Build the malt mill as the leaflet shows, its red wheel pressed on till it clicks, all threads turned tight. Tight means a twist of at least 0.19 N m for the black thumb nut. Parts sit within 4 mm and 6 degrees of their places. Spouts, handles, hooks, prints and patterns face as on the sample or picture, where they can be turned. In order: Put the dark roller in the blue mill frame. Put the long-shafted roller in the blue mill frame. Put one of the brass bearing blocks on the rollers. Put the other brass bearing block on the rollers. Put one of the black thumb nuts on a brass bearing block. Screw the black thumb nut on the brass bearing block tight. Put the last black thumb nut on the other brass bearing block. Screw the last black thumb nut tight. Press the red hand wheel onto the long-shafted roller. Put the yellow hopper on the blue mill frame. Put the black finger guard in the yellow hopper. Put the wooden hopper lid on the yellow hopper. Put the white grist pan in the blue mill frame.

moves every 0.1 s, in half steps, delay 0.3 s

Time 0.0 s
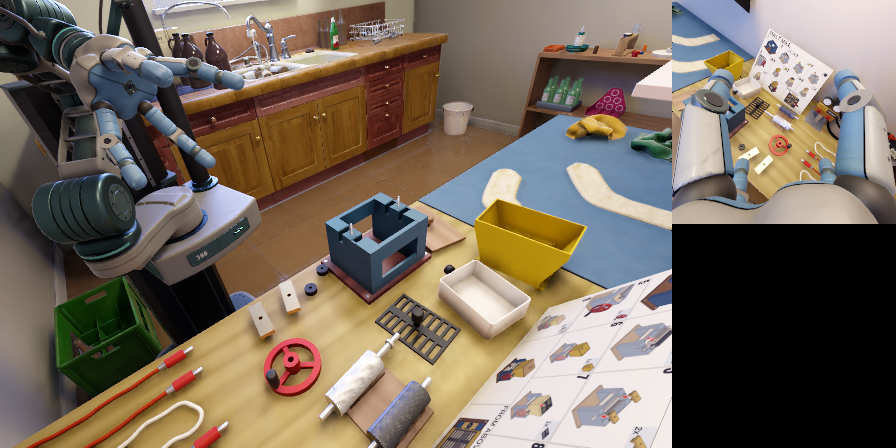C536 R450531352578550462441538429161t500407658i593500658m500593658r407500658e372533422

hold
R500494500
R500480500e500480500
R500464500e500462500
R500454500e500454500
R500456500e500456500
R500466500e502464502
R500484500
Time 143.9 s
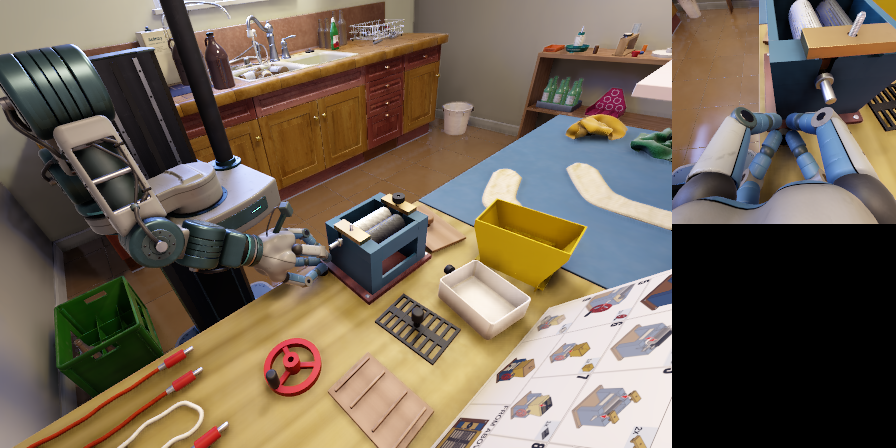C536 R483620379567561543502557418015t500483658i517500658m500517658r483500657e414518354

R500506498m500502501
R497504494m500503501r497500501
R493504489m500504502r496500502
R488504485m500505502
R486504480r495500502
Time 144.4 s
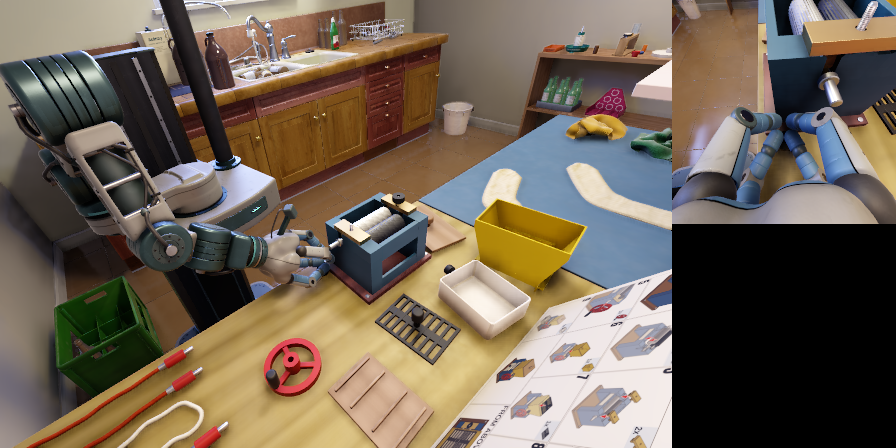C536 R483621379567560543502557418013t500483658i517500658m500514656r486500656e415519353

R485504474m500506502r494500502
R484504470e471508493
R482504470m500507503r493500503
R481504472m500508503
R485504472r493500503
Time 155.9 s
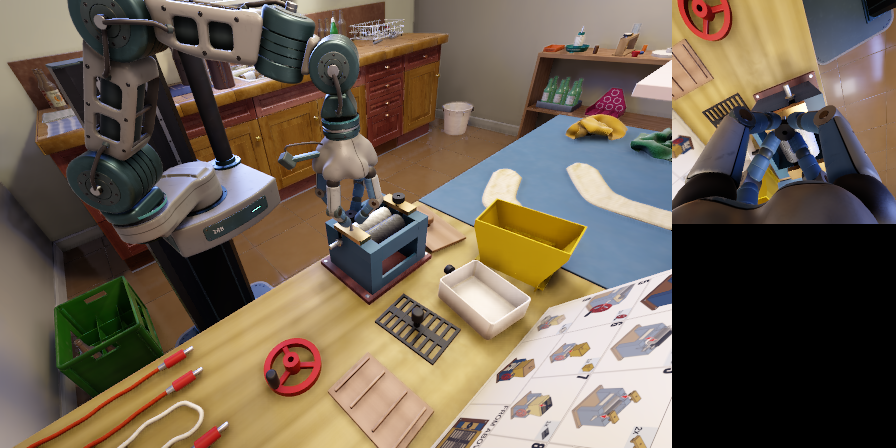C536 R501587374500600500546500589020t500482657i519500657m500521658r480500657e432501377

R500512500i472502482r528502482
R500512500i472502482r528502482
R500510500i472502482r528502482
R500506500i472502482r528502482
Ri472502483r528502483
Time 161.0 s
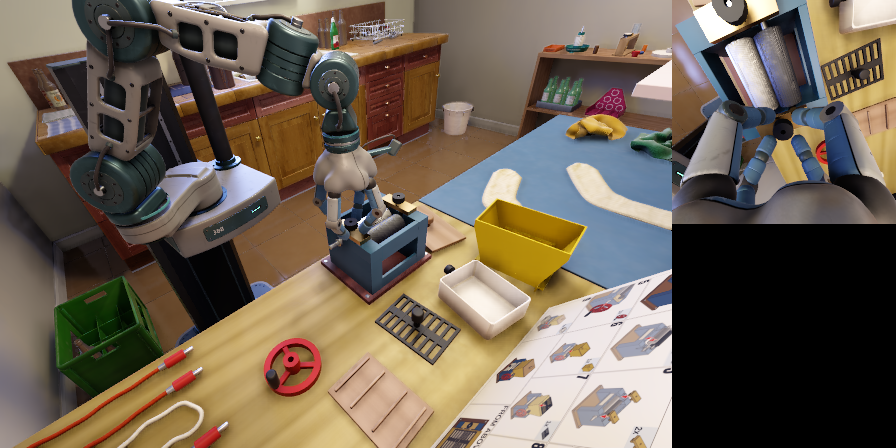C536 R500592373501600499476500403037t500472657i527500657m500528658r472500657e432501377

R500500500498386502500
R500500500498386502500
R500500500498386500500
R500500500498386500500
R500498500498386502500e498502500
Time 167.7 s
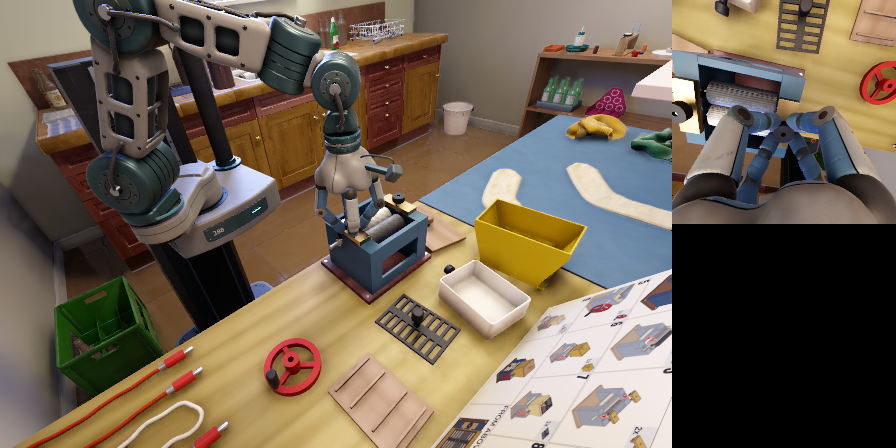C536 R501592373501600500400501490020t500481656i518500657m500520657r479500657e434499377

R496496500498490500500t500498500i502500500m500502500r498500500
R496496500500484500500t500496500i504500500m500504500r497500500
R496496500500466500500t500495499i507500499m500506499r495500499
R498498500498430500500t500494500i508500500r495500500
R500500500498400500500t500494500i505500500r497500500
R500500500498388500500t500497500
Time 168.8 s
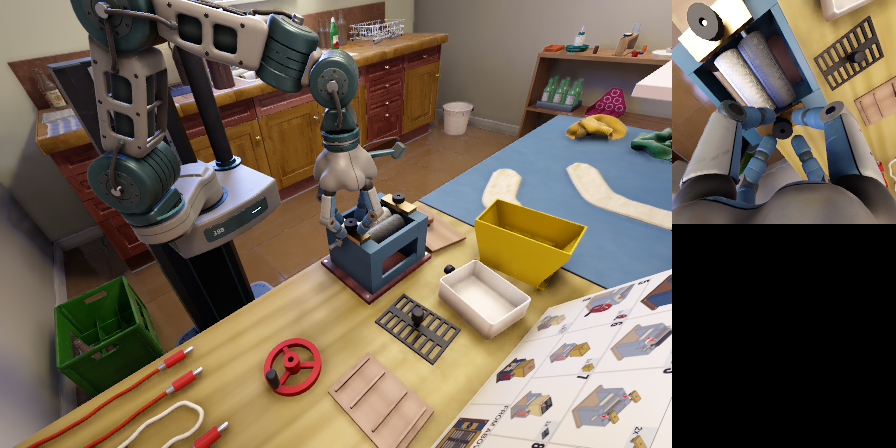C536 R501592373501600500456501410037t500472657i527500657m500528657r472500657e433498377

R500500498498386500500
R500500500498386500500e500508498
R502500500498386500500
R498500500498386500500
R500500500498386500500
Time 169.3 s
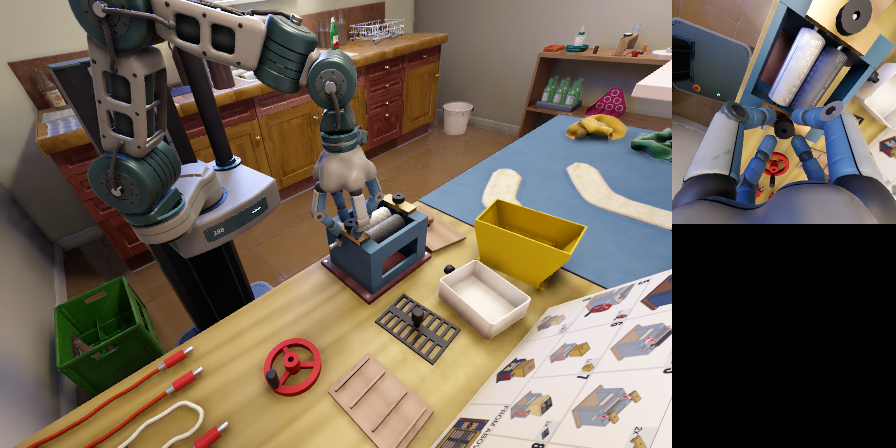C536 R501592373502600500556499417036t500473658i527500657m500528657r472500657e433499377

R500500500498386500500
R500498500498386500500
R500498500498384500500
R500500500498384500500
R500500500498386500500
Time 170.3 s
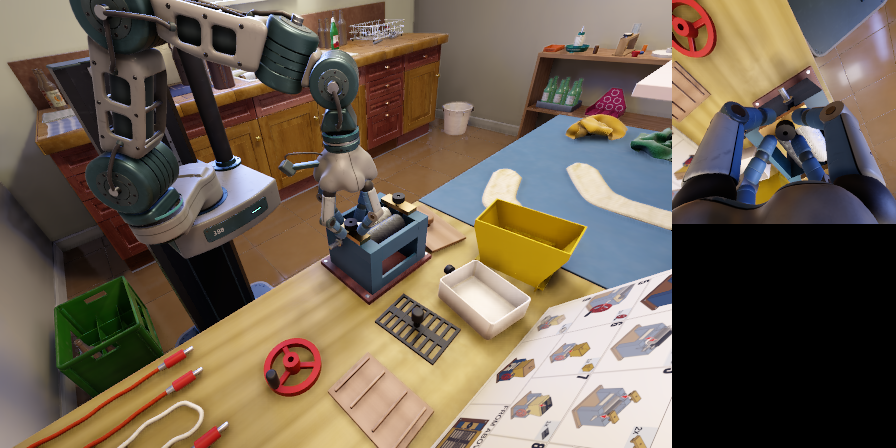C536 R501592373501600501545499589036t500473658i527500657m500528657r472500657e433499377

R500500500498386500500
R498500500498386498500
R500500500498386498500
R500500500498384500500
R500500500498402500500
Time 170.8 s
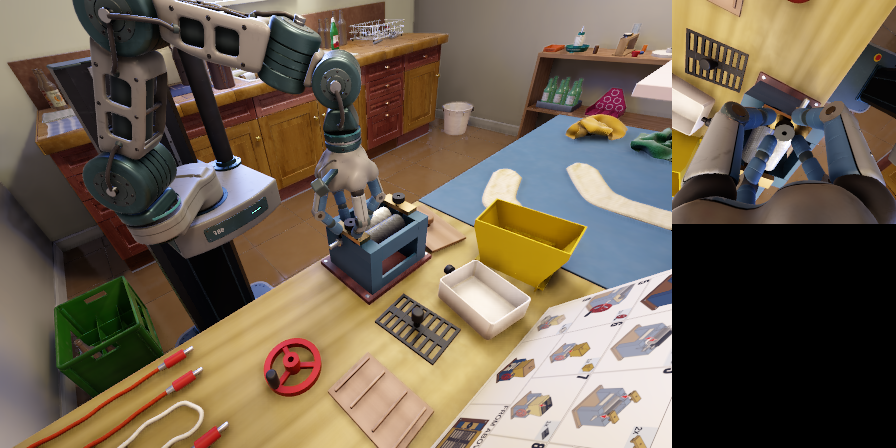C536 R501592373501600500446500584036t500473658i527500657m500528657r472500657e433499377

R500500500500446500500
hold
R500500500500498500500
hold
hold
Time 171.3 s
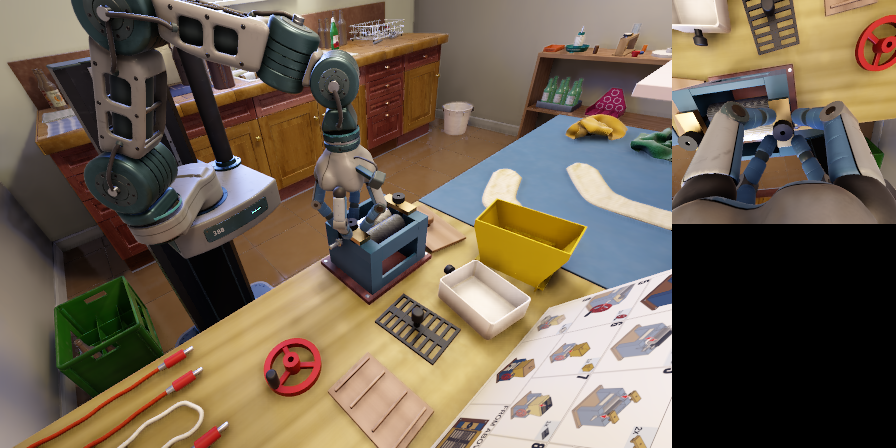C536 R501592373501600500403501523036t500473658i527500657m500528657r472500657e433499377

R500500500500504500500t500504499i497500500m500498500r503500500
R500500500500508500500t500506499i496500500m500496500r505500500
R500500500500514500500t500505500
R500500500500526500500t500504500i496500500m500496500r505500500
R500500500500560500500t500502500i496500500m500496500r502500500
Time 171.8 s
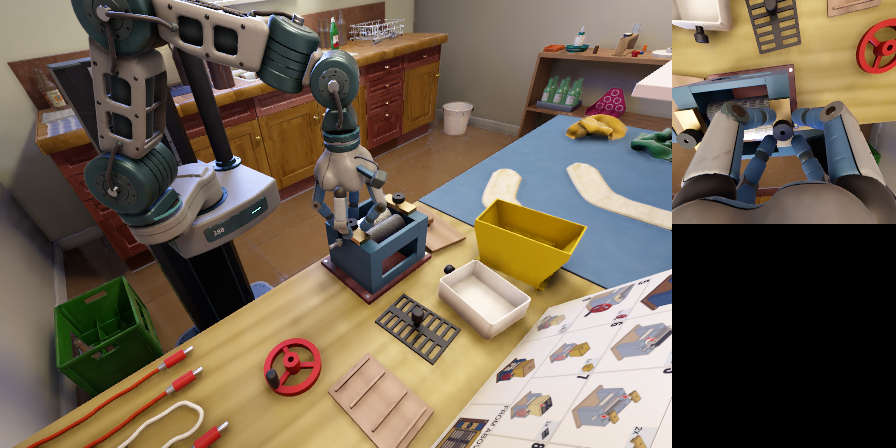C536 R501592373501600500403501525032t500476657i525500657m500526657r474500657e433499377

R500500500502592500500t500499500m500496501r499500500e498504498
R500500498502610500500i496500501m500496501r499500500
R498500498502614500500i496500500m500501500
R502500500500616500500t500505498i495500498m500493497r508500497
R502500500500616500500t500513494i485500491m500482490r520500491
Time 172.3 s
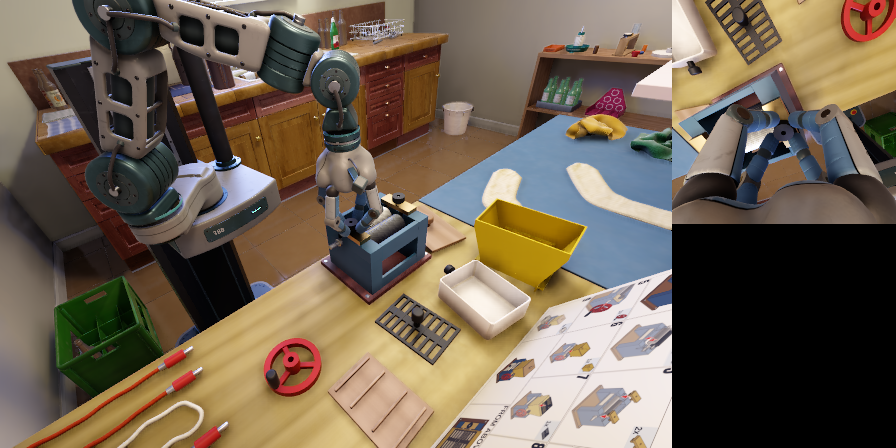C536 R500592373501600500435501576026t500477658i521500657m500522658r476500658e433500377

R500498500502614500500t500519491i475500484m500472484r529500484
R500498500502614500500t500517491i473500483m500470482r530500483e498504498
R502498500502614500500r529500483
R502498498500614500500r528500483
R502498498500616500500
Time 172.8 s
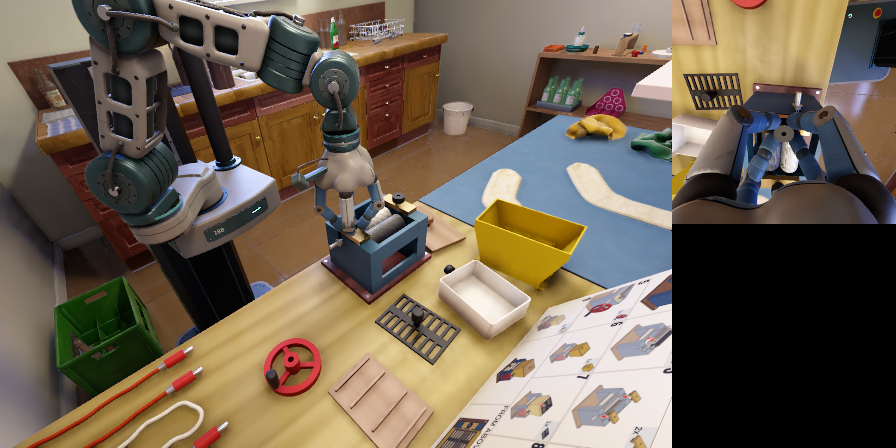C536 R500592374501600500533500594020t500482656i518500657m500521657r479500657e433499377

R502498498500616498500
R502498496502616498500
R502496496502616500500
R502496496502616500500
R501498494500614500500e496504498
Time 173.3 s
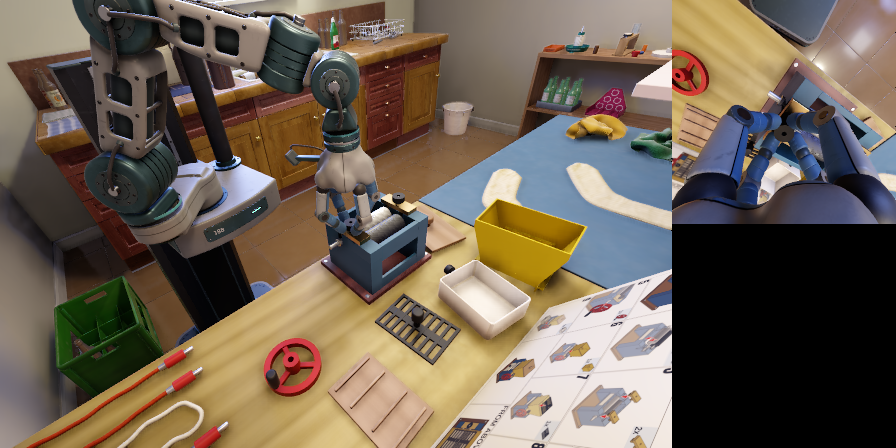C536 R500592374501600499596499529020t500482656i518500657m500521657r479500657e433499378

R499496494500614500500
R499496494502616498500
R499498494502616498500
R497496492502616500500
R497496494502616500500
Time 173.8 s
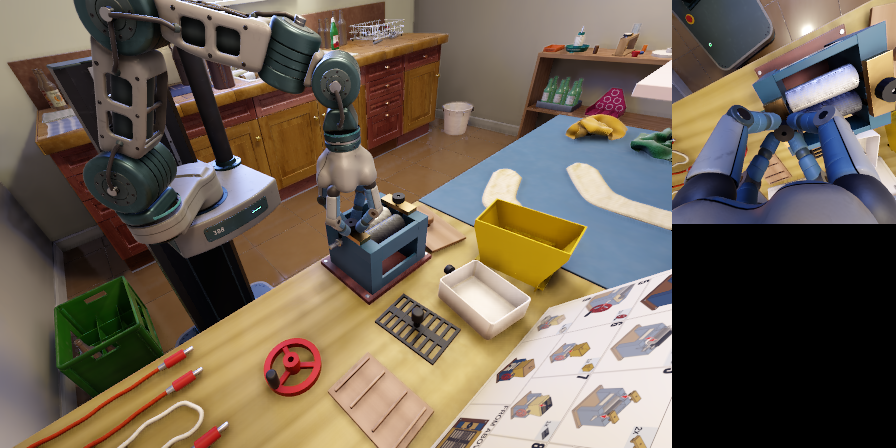C536 R501592374500600500574499432020t500482656i518500657m500521657r479500657e434499377

R497496494500616500500
R495496495500616500500
R495496495500616500500e494506499
R496496496502616500500
R496496496502616500500
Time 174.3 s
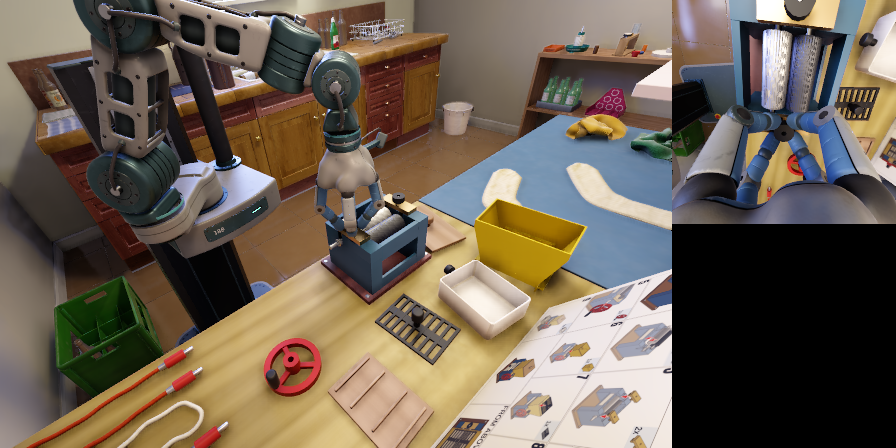C536 R501592374501600500478500402020t500481656i518500657m500520657r479500657e434499377

R496496496500614500500
R496496496500606500500
R496496498500570500500
R496496498m501472482r528501483
Rm501472482r528501483
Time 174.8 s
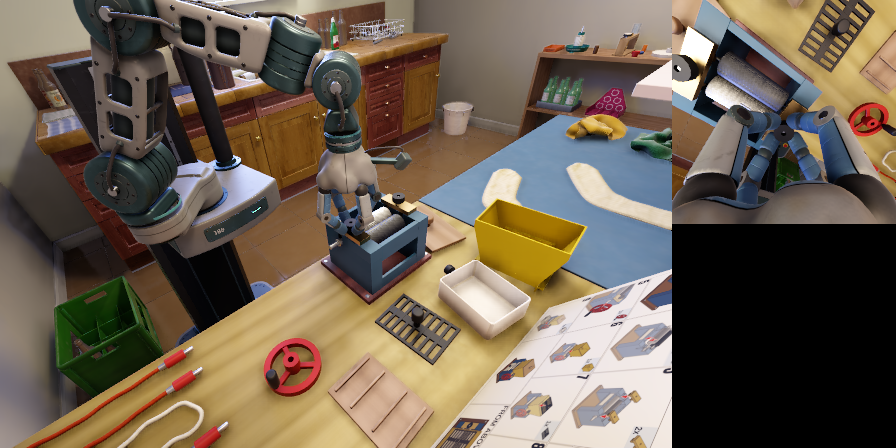C536 R501592374501600500405501469020t500481656i518500657m500520657r479500657e434499377

Rm501472482r528501483
Ri474501484m501472483r528501483
R498500500500500500500i474501484m501472483r528501483
Ri474501484m502472483r528501483
Ri474501484m502472483r528501483
Ri474501484m502472483r528501483
R498498500500498500500t500510495i484501491m501482491r518501491
R496496498500494500500t500502500i497500499m500497499r503500499
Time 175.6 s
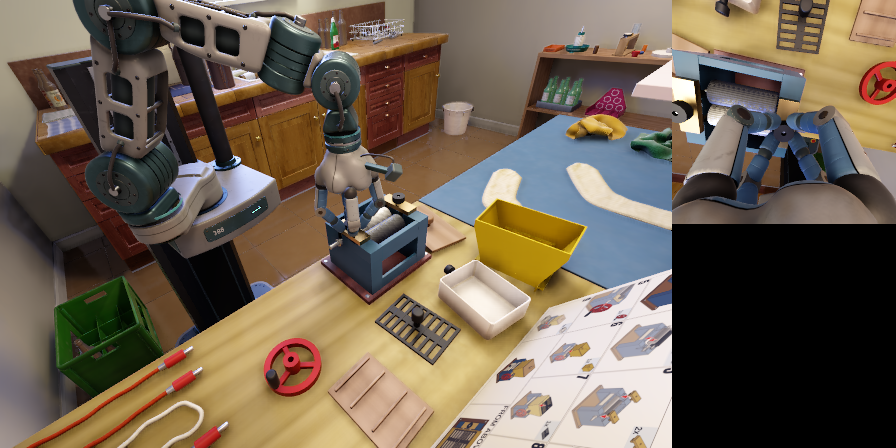C536 R501592374501600500401501490020t500481656i518500657m500520657r479500657e434499377

R496496498500490500500t500498500i502500500m500502500r498500500
R496496498500484500500t500496500i504500500m500504500r496500500
R496498498500466500500t500496499i504500499m500505499r496500499
R498500500498430500500m500504500
R500500500498400500500i502500500
R502498502498388500500
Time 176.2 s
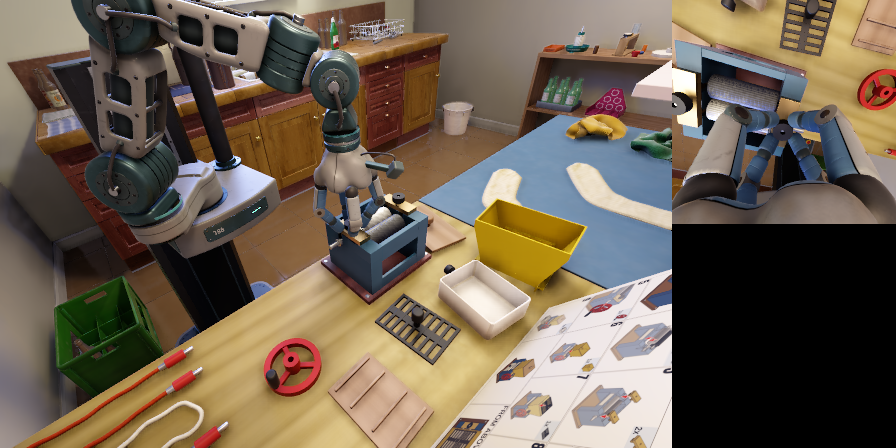C536 R501592373501600500403501476029t500476656i522500657m500524657r475500657e433499377

R500498500498386500500
R500500500498384500500t500499500i503500500m500501500
R500500500500384502500t500499501r499500501
R500500500500386502500t500498501i503500501m500501500
R500500500498386500500t500498501m500501500
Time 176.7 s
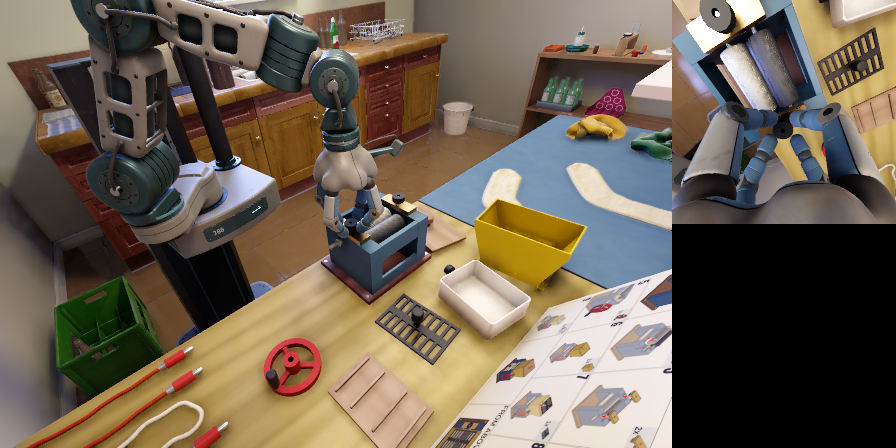C536 R501592373501600499476500403032t500475656i525500657m500526657r474500657e433499378

R500500500498386500500e496504500
R500500500498386500500i501500500
R500500500500386500500
R500500500500384500500
R500500500498386500500
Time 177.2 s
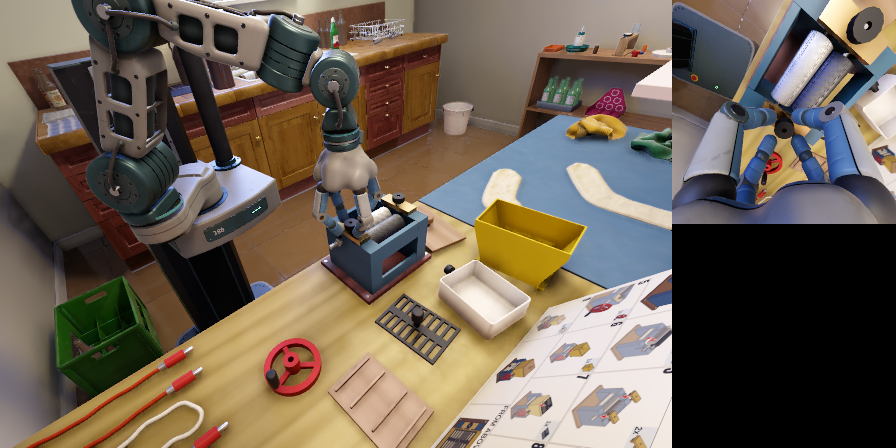C536 R501592373501600499564499423035t500473657i527500657m500527657r473500657e433499377

R500500500498386500500
R500500500498386500500
R500500500498386500500
R500500500498386500500
R500500500498386500500e496510498
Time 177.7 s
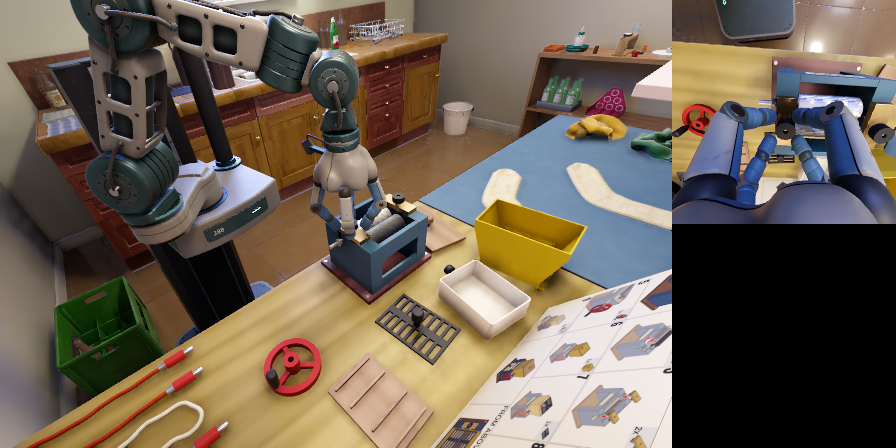C536 R501592373501600500599499517035t500473657i528500657m500527657r473500658e433499377

R500500500498386500500
R498498500498386500500
R500500500498384500500
R502500500498384500500
R500500500498386500500
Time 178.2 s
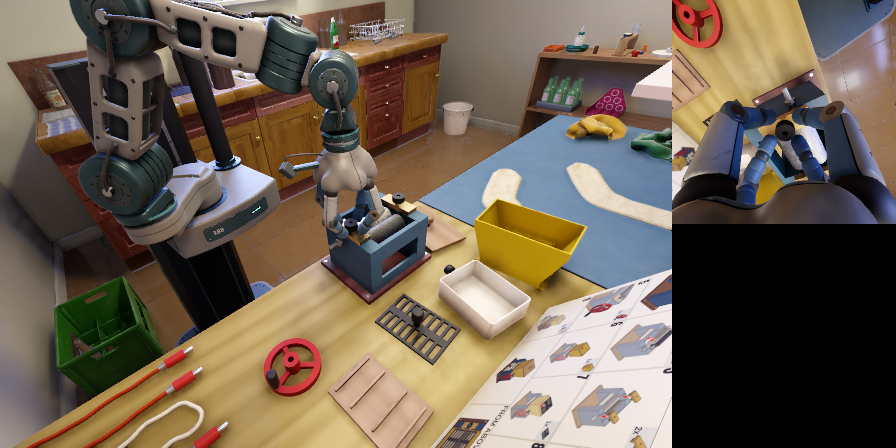C536 R501592373501600500526500597035t500473657i528500657m500527657r473500658e433500377

R500500500498386500500
R500500500498386500500
R500500500498386500500
R500500500498386500500
R500500500500402500500
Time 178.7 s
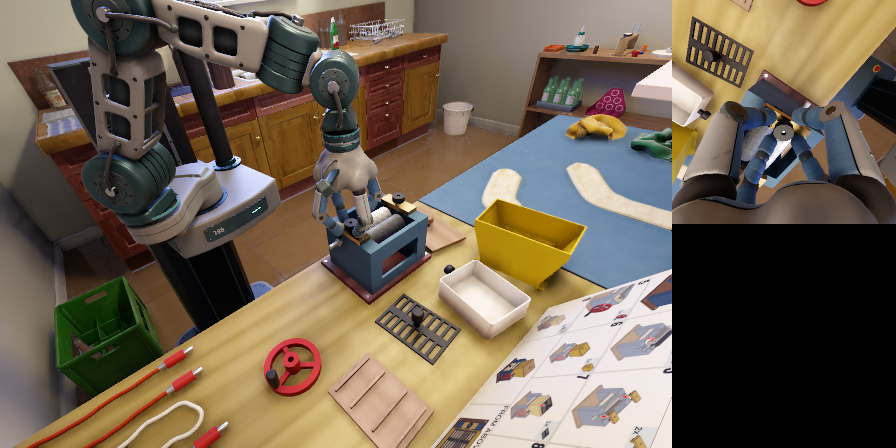C536 R501592373501600500437501578035t500473657i528500657m500527657r473500658e433499377

R500500500500446500500
R500500500500482500500
hold
hold
R500500500500504500500t500502500i497500500m500497500r504500500
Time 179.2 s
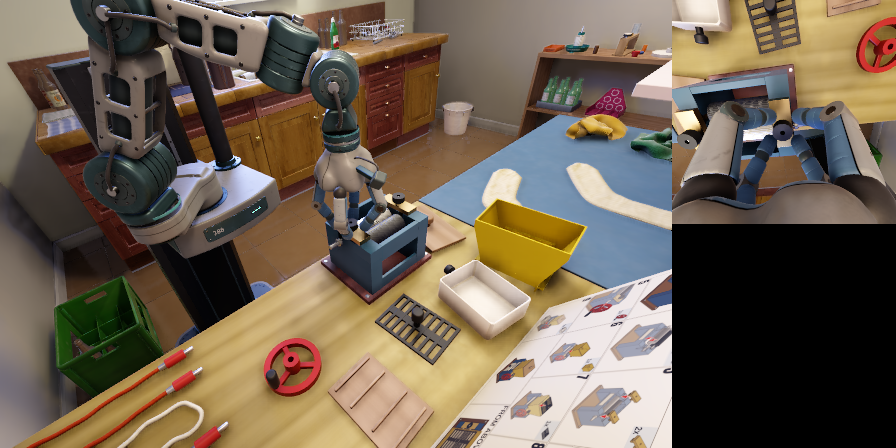C536 R501592373501600500403501522035t500473657i528500657m500527657r473500658e433499377

R500500500500508500500t500504500i496500500m500495500r505500500
R500500500500514500500i496500500r505500500
R498500500500526500500t500504500i496500500m500495500r505500500
R498500500500560500500t500504500i496500500m500495500r505500500
R500500500500594500500t500504500i496500500m500495500r500500499e498506500
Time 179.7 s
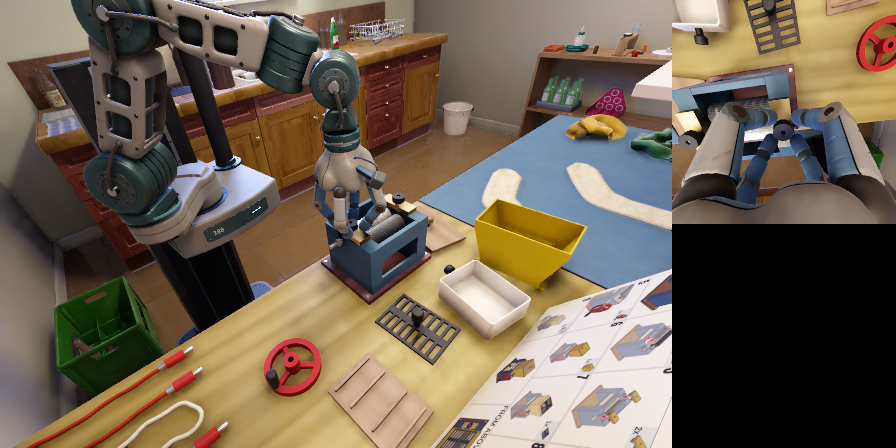C536 R501592373501600500404501528029t500476657i525500657m500524657r476500658e433499377

R500500498502610500500t500499500i496500500m500495500r500500499
R500500498502614500500i495500500m500500499
R500500498502616502500t500501500i499500500m500498499
R502500498502616500500t500509497i490500495m500487494r513500495
R502500498502614500500t500516493i479500488m500475487r524500488
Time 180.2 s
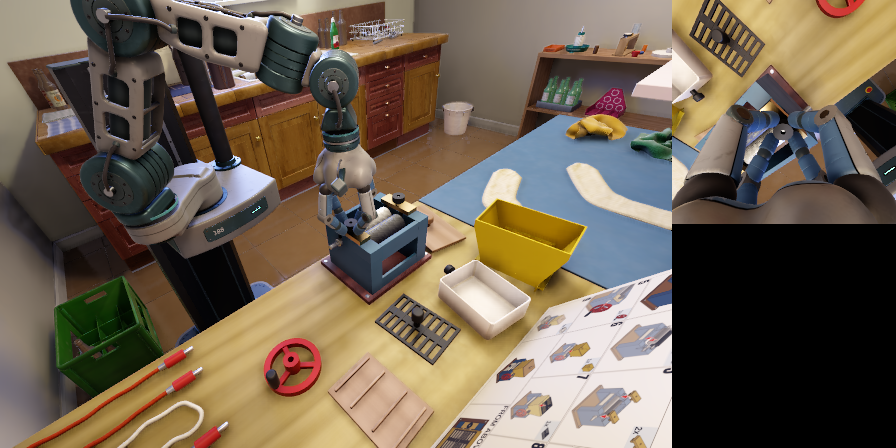C536 R500592374501600500462500592026t500477657i520500658m500521658r476500658e433500377

R502500498502614500500t500520489i472500482m500468481r531500482
R502500498502616500500t500518490
R502498498500616500500r529500483
R502498498500614500500e500506500
R502498496502614500500
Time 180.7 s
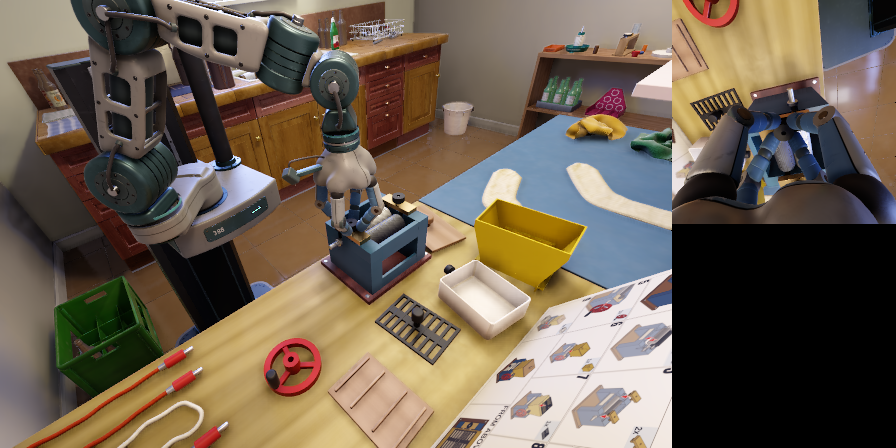C536 R500592374501600501552499585020t500481656i518500657m500520658r479500657e433499377

R500498496502616500500
R502498496502616500500
R500498496502616500500
R499498494502616500500
R499498494502616500500
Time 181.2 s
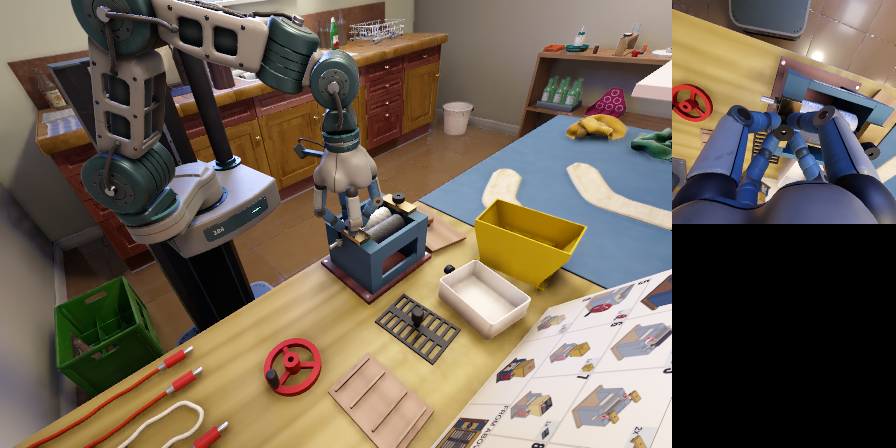C536 R501592374501600500599499488020t500481656i518500657m500520658r479500657e433499377

R499498494502614500500
R497498494502614500500
R497498494502616502500
R498498496502616502500e498504498
R498498496500616500500
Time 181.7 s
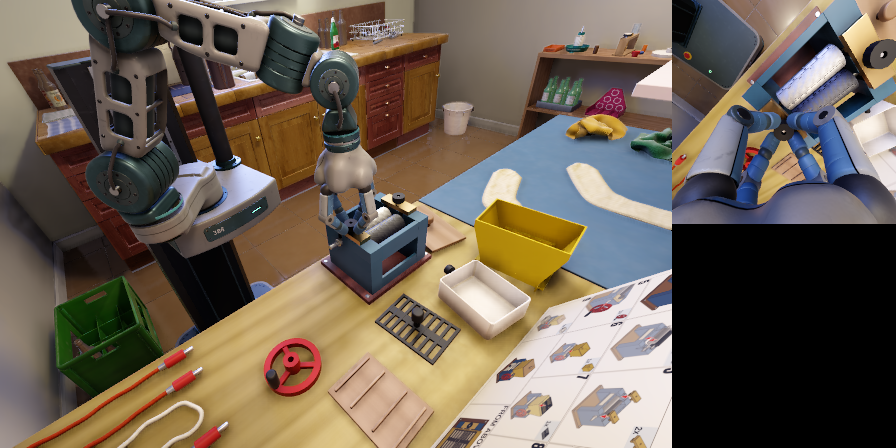C536 R501592374502600500549499413020t500481656i518500657m500520658r479500657e433498377

R496498496500616500500
R496498496502616500500
R496498496502614500500i473501483m501469480r528501483
R496498496502614500500i473501483m501469480r528501483
R496498498500614500500i473501483m501469481r528501483
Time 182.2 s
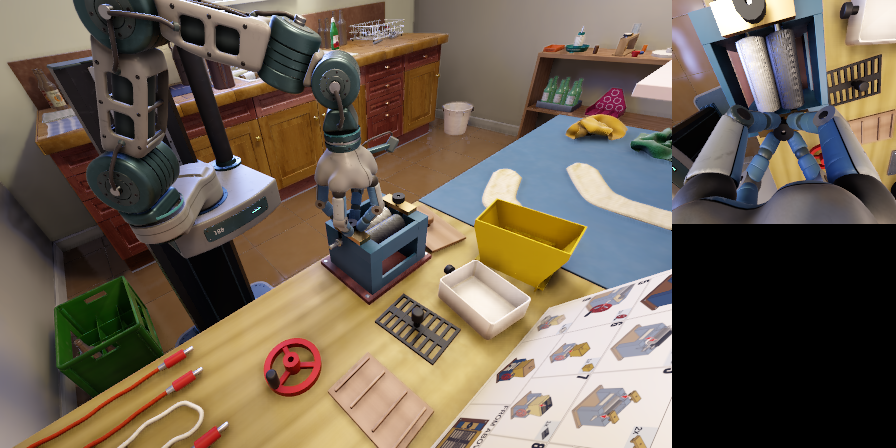C536 R501592374501600500440501420020t500481657i518500657m500520658r479500657e434499377

R496498498500608500500i473501483m501469481r528501483
R496498498500570500500i473501483m501470481r528501483
Rm501469481r528501483
R498496498500504500500m501469481r528501483
Ri473501484m501469481r528501483
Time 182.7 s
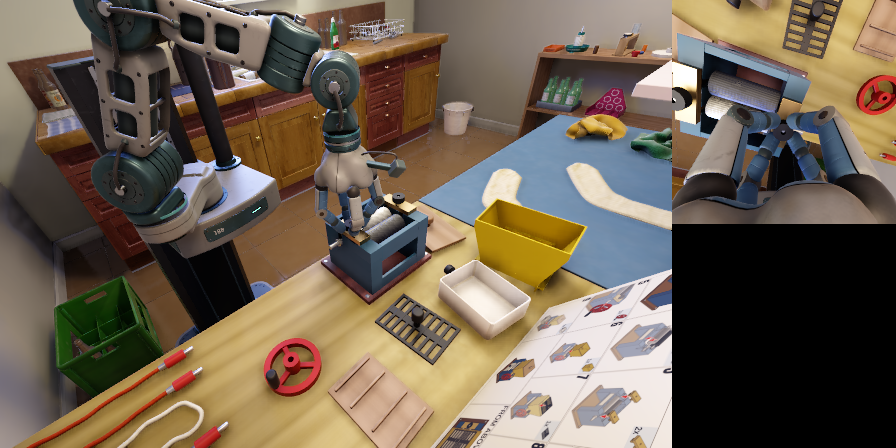C536 R501592373501600500401501488020t500481657i518500657m500519657r479500657e434498378

Ri473501484m502469481r528501483
R498498498500498500500t500509496i486500493m501484492r515500493
R498496498500494500500t500499500i501500500m500499500r501500500
R498496498500488500500t500498500i502500500m500502500r498500500e496504498
R498498500500482500500t500496500i504500500m500504500r496500500
R498498500500458500500t500495500i507500500m500507499r495500499
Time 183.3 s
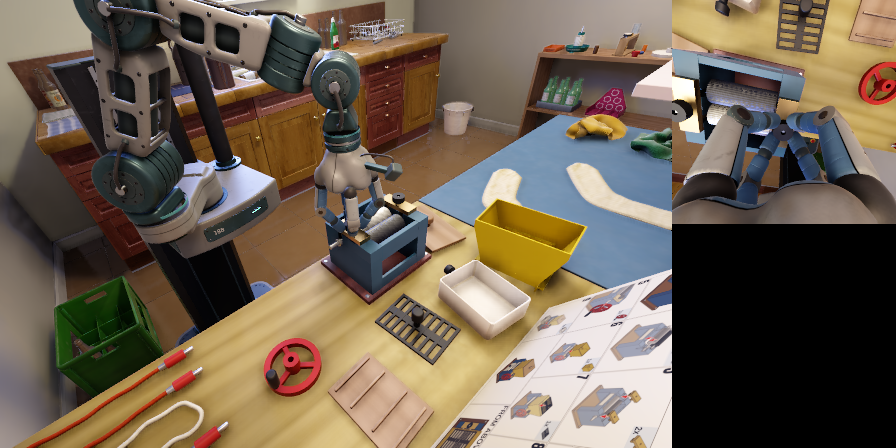C536 R501592373501600500401501489022t500480657i519500657m500520658r478500657e434498378

R500498500500422500500t500494500i507500500r495500499
R500500500498396500500t500496500r497500500
R500500500498386500500t500499500r499500500
R500500500498384500500
R500500500498386500500
